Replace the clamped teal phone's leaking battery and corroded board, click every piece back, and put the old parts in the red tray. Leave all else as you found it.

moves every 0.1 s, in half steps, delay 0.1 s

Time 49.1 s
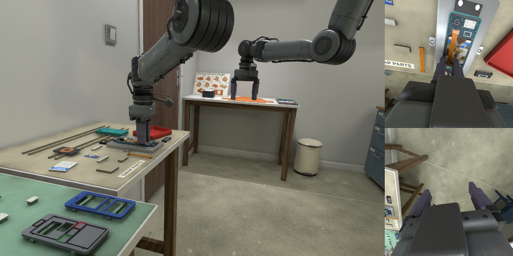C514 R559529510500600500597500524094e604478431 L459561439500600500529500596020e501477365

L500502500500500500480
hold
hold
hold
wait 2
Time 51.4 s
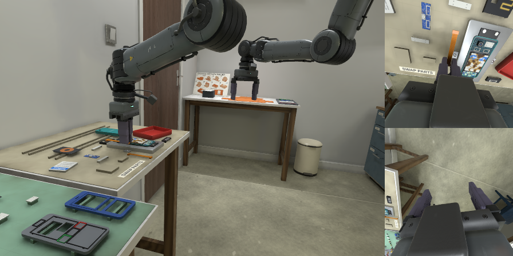C514 R559529510500600500597500524094e604478431 L445560423500600500529500596011e507477365

L487536485
L497528497
L500518500501500502510
L500508500500500500509
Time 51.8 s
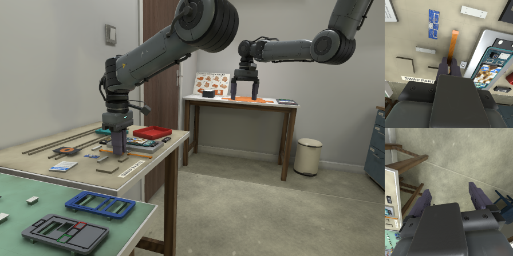C514 R559529510500600500597500524094e604478431 L444566422500600500529500596011e503477364

hold
L500502500
hold
hold
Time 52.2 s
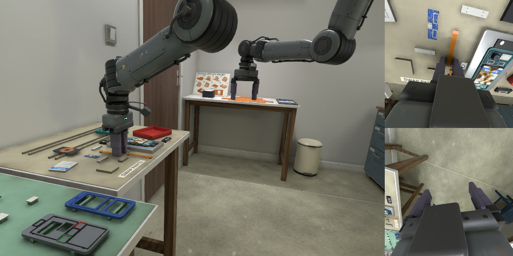C514 R559529510500600500597500524094e604478431 L444566422500600500529500596020e503477364

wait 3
L503480501500500500536
L504460507
L515454533
L524458560
